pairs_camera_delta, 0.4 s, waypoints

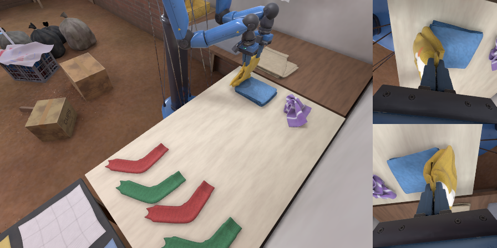R 334 -342 1038, 17 56 81, -69 -52 50, 8. L 410 -402 1083, -5 73 68, 69 52 -50, 7. Base. Camera 1566, -2 -62 -78

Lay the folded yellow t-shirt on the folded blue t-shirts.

R: position x=+85 y=+120 z=+18 rotation rx=+2.4 ry=-2.0 rz=+1.4 grip=-2 | L: position x=+86 y=+121 z=+18 rotation rx=+2.3 ry=-2.0 rz=+1.7 grip=-2 | base forward=+0 left=+0 turn_left=+0.0
